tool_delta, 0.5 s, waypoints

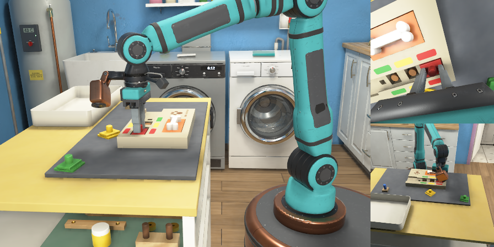R -143 324 1002, 0 100 0, -20 0 -98, 31. Camera 385, -1 30 95, 100 3 0

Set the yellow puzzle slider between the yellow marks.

R497499481500500501504
